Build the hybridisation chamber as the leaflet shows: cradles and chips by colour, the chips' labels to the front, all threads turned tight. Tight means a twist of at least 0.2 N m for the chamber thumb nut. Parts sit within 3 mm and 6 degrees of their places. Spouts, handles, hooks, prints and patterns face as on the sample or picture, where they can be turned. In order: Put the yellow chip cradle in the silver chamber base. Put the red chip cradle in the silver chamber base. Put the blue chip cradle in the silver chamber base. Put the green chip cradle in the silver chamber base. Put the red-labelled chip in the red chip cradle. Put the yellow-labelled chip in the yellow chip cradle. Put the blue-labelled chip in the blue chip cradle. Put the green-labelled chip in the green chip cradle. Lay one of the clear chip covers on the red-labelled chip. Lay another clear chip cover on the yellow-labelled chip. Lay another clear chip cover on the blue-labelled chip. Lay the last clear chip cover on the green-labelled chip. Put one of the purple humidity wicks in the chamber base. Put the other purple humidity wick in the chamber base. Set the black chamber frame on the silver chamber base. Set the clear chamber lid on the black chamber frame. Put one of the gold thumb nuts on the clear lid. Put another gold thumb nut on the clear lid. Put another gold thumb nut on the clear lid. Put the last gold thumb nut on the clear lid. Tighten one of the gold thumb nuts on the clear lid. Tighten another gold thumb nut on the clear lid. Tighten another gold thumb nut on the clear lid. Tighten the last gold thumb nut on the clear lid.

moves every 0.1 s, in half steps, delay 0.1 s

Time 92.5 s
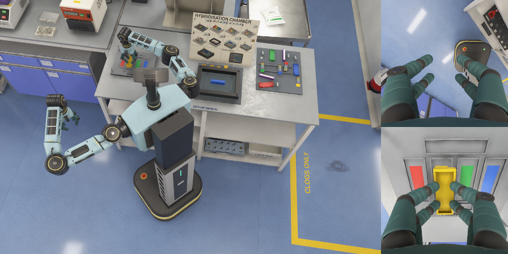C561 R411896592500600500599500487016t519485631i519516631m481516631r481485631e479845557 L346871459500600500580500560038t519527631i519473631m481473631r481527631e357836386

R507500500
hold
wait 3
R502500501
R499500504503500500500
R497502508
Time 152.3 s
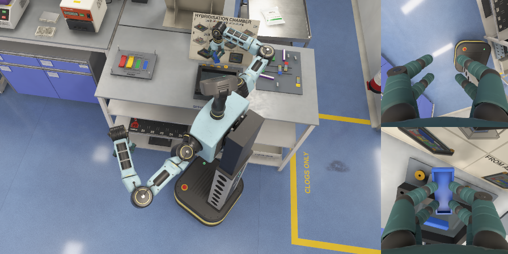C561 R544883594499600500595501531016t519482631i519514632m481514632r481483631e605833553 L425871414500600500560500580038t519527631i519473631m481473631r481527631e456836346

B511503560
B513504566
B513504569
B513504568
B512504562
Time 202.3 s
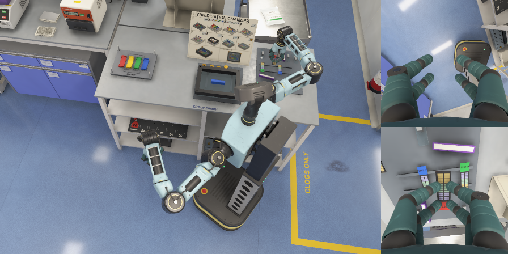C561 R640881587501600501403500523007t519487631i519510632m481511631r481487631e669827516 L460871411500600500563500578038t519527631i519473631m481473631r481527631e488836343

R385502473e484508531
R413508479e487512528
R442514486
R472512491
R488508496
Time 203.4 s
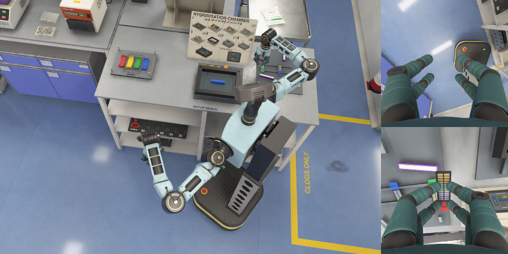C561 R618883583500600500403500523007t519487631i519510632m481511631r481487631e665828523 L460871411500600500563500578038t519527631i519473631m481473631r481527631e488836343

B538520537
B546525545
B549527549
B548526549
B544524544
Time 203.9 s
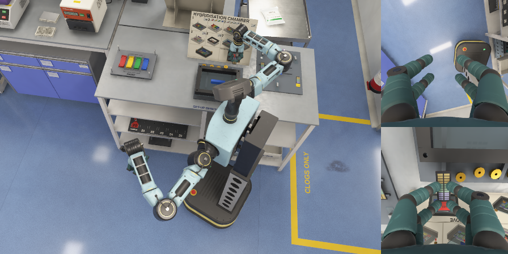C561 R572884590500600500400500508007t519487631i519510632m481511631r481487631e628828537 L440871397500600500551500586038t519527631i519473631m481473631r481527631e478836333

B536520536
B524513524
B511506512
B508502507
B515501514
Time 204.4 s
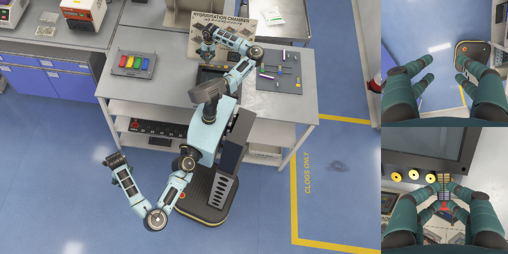C561 R534883590500600500400500497007t519487631i519510632m481511631r481487631e596828544 L425872383501600500540500591038t519527631i519473631m481473631r481527631e472836325

B528503525
B541506536
B549508543
B552508546
B552508546
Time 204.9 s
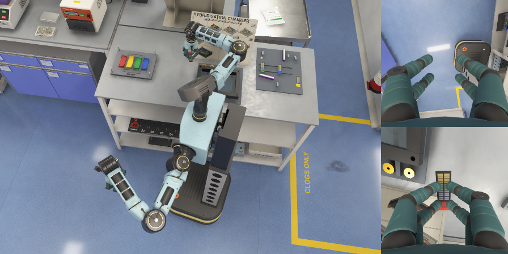C561 R502884594500600500401500486007t519487631i519510632m481511631r481487631e567829554 L416871376500600500531500595038t519527631i519473631m481473631r481527631e466836322

B548507543
R507498498 B540506536
B529504526
B516503514
hold
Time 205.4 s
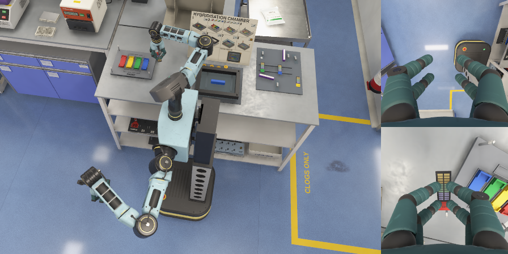C561 R453884591500600500404500471007t519487631i519510632m481511631r481487631e524828562 L401871363501600500516500599038t519527631i519473631m481473631r481527631e460836318

hold
hold
hold
hold
hold
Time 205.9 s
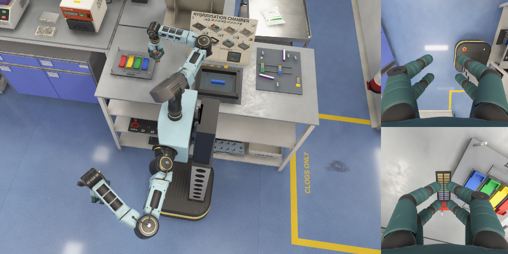C561 R454883591500600500404499471007t519487631i519510632m481511631r481487631e524828562 L402871363500600500516500599038t519527631i519473631m481473631r481527631e460836318

hold
hold
hold
hold
hold
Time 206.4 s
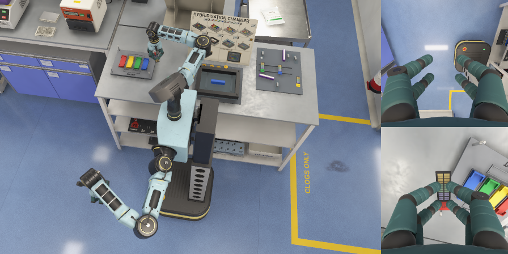C561 R453883591500600500404500471007t519487631i519510632m481511631r481487631e524828562 L402871363500600500516500599038t519527631i519473631m481473631r481527631e460836318

R493500500
R482500501500498500500
R463500502500492500500
R446502504500480500500
R438502506502460501500
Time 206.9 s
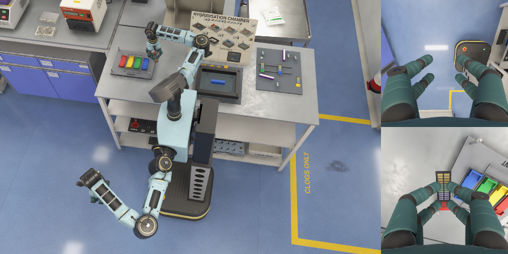C561 R450884591500600500405500470007t519487631i519510632m481511631r481487631e521829563 L402871363500600500516500599038t519527631i519473631m481473631r481527631e460836318

R435502506502440501500
R438502506502426501500
R444500505500420500500
R449500504500420500500
R452500504500420500500
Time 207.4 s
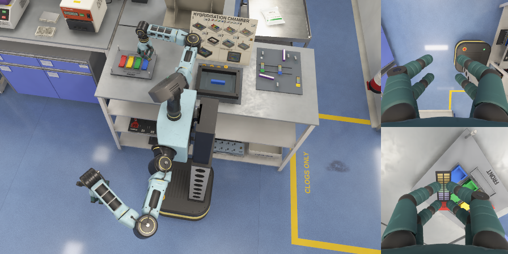C561 R437884593500600500426500433007t519487631i519510632m481511631r481487631e509832568 L402871363500600500516500599038t519527631i519473631m481473631r481527631e460836318

R452500504502420501500
R455502503502420501500
R456502502502420501500
R458502503500420500500
R458500503500420500500
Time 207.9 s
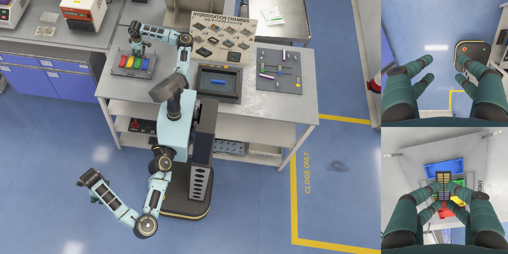C561 R426885594500600500476500403007t519487631i519510632m481511631r481487631e499834570 L402871363500600500516500599038t519527631i519473631m481473631r481527631e460836318

R456500505502420501500
R458500503500418503500
R458500503502418501500
R456500502502420501500
R455502503502420501500e451506498
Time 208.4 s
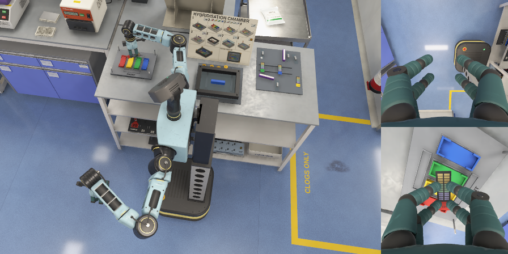C561 R417885595500600499535499406007t519487631i519510632m481511631r481487631e489837570 L402871363500600500516500599038t519527631i519473631m481473631r481527631e460836318

R455502503500420500500e449504494
R452504504500420500500
R451508505502420501500
R449514504502420501500
R452526504502420501500
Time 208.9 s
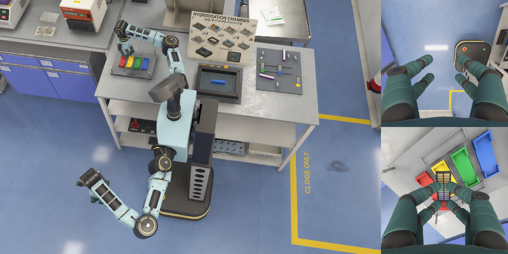C561 R406886596501600499582499442007t519487631i519510632m481511631r481487631e477839569 L402871363500600500516500599038t519527631i519473631m481473631r481527631e460836318

R455536503502424501500
R469544501502446501500
R484542501502470501500
R497530500
hold
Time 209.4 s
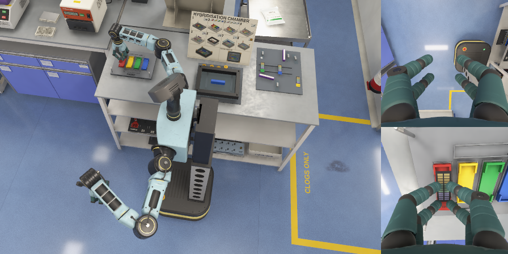C561 R398894596501600500599499485007t519487631i519510632m481511631r481487631e468841566 L402871363500600500516500599038t519527631i519473631m481473631r481527631e460836318

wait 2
R501498498
hold
R501502498
R503506500506500499500
R503512500508500499500
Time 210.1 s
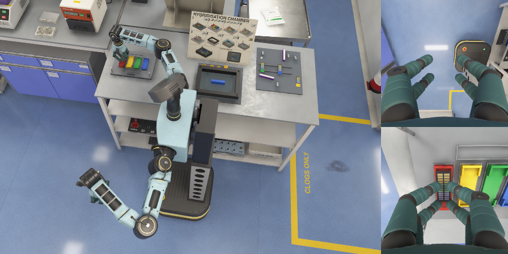C561 R398896596500600500599500487007t519487631i519510632m481511631r481487631e468842566 L402871363500600500516500599038t519527631i519473631m481473631r481527631e460836318

R503514500508500499500
R501512498
R501508498
R501506496
R502504497497500500500
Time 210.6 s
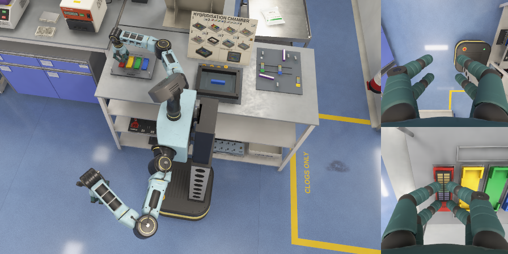C561 R398899597501600505599500487007t519487631i519510632m481511631r481487631e469843566 L402871363500600500516500599038t519527631i519473631m481473631r481527631e460836318

R503506500494500501500
R502510501492500501500
R502510501493500502500
hold
R503502500
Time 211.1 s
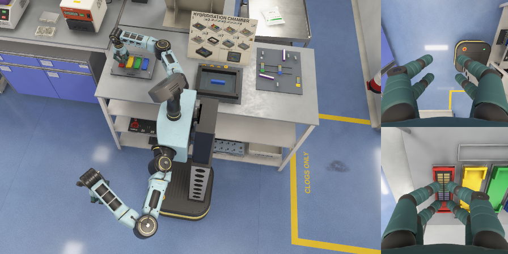C561 R397901596500600501599500487007t519487631i519510632m481511631r481487631e468843566 L402871363500600500516500599038t519527631i519473631m481473631r481527631e460836318

hold
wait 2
Rt500503498i500495497m500495497r500506497
Rt500500499i500501499m500501499r500501499
Rt500497500i500505500m500505500r500497500
Ri500506500m500505500r500496500
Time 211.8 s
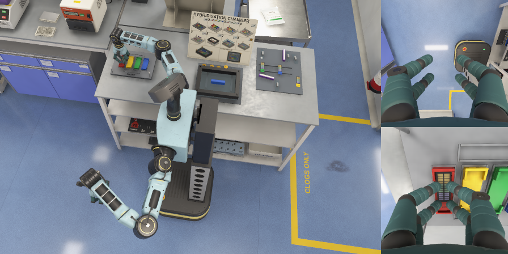C561 R398901597500600500599500487008t519487630i519511631m481511631r481487631e468843566 L402871363500600500516500599038t519527631i519473631m481473631r481527631e460836318

Ri500505500m500505500
Rm500502500r500498500
Ri500501500
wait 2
R501482498t500499500i500501500m500501500r500499500
R503466500
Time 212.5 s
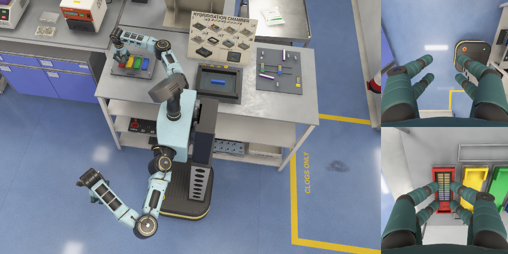C561 R398901597500600500599500487016t519484631i519516631m481516631r481484631e468843566 L402871363500600500516500599038t519527631i519473631m481473631r481527631e460836318

R504440498t500499500
R510424497
R536418489
R569428482498500499500
R598448474
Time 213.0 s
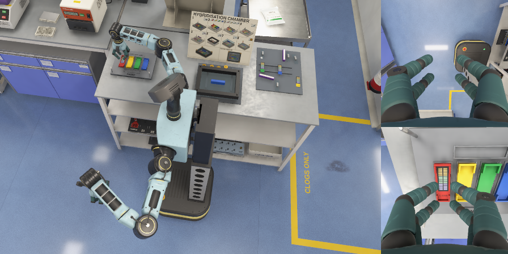C561 R399889596499600501599501487018t519483631i519517631m481517631r481483631e471840567 L402871363500600500516500599038t519527631i519473631m481473631r481527631e460836318

R616466470
R623482468
R624488466
R613494468
R600500471
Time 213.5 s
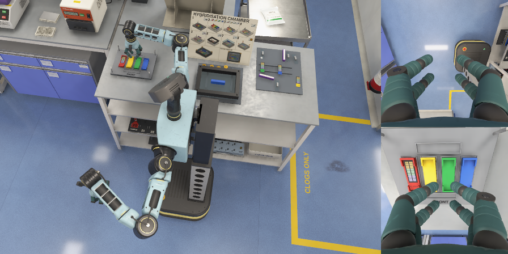C561 R422882590499600501599501487018t519483631i519517631m481517631r481483631e496835570 L402871363500600500516500599038t519527631i519473631m481473631r481527631e460836318

R574510479e571488486
R549514485
R526512492
hold
hold
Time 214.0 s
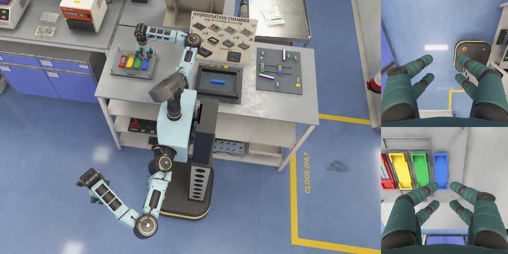C561 R436883586500600500599500487018t519483631i519517631m481517631r481483631e511832568 L402871363500600500515500599038t519527631i519473631m481473631r481527631e460836318

hold
hold
B499500496
R501500498 B497499486
B493498471
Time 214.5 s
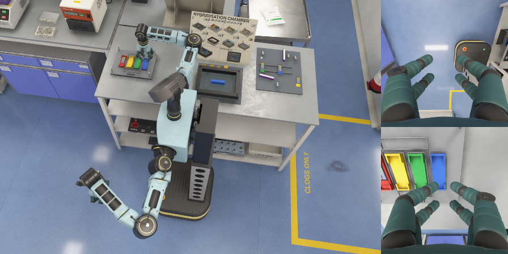C561 R438883587500600500599500486018t519483631i519517631m481517631r481483631e512832568 L401871364500600500516500599038t519527631i519473631m481473631r481527631e460836318

B489497457
B486497446
B485496437
B483496431
B483496429
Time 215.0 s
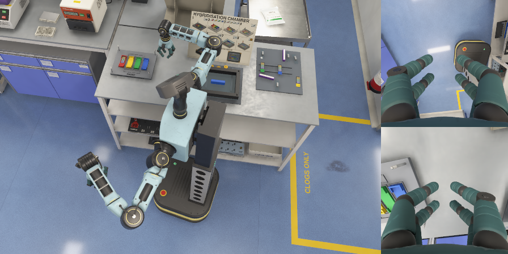C561 R475884596500600500594500467018t519483631i519517631m481517631r481483631e540832564 L395871385500600500535500594038t519527631i519473631m481473631r481527631e446836327

B483496431
B484497437
B486497445
B490497456
B493498469
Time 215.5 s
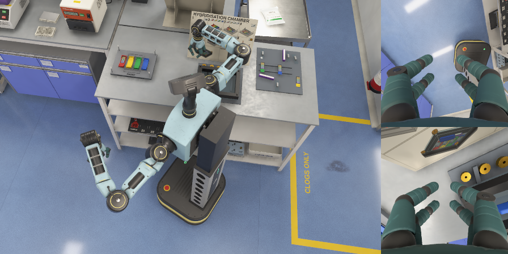C561 R522884598500600500584500445018t519483631i519517631m481517631r481483631e578832550 L394871411500600500557500583038t519527631i519473631m481473631r481527631e428836344

B496499484
B498499492
B498497486
B496494470
B493491455
